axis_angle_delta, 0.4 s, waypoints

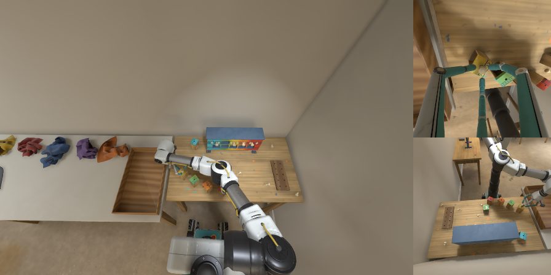R 476 221 921, -10 -21 -97, -43 -87 23, 35, tips 0 -24 199, 21 12 199, -21 12 200. Base. Camera 46 5 2040, 54 4 -84, 8 -100 0

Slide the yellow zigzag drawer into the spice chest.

position: -0.1 -0.2 -1.0; rotation: -0.85 0.51 0.13 0.2; gripper: 3.5; thumb: 0.0 0.0 0.0; index: 0.0 0.0 0.0; middle: 0.0 0.0 0.0
base: 0.0 0.0 0.0
